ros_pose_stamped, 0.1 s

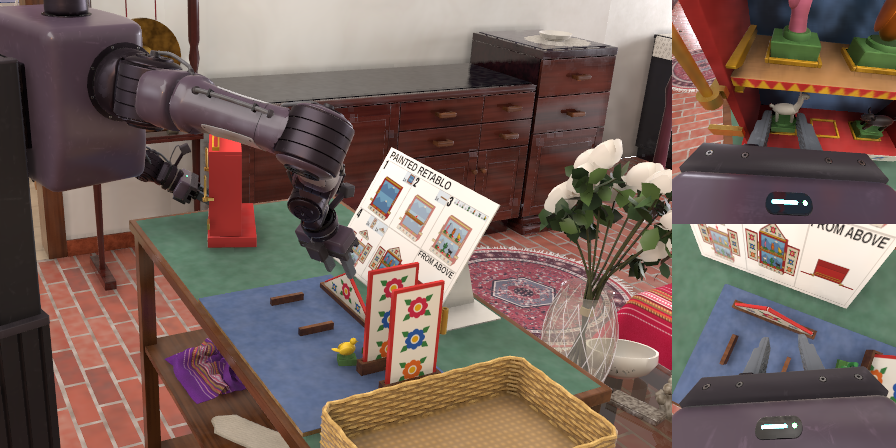R 463 -265 134, 52 10 -85, 20 -98 0, 40. L 611 358 54, 72 -51 -48, -58 -82 0, 35. Base. Camera -583 -1343 825, 64 67 -37, 73 -68 4
right_pose: {position: {x: 0.4628, y: -0.2655, z: 0.1337}, orientation: {x: -0.957, y: -0.096, z: -0.272, w: 0.027}}
right_gripper: {position: 0.0399}
left_pose: {position: {x: 0.6108, y: 0.3584, z: 0.0540}, orientation: {x: 0.819, y: -0.260, z: 0.487, w: 0.157}}
left_gripper: {position: 0.0346}
base: {forward: 0.0000, left: 0.0000, turn_left: 0.000}

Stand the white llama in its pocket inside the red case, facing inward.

right_pose: {position: {x: 0.4628, y: -0.2654, z: 0.1337}, orientation: {x: -0.957, y: -0.096, z: -0.273, w: 0.027}}
left_pose: {position: {x: 0.6118, y: 0.3578, z: 0.0508}, orientation: {x: 0.818, y: -0.259, z: 0.489, w: 0.159}}
left_gripper: {position: 0.0000}
base: {forward: -0.0002, left: 0.0001, turn_left: 0.000}
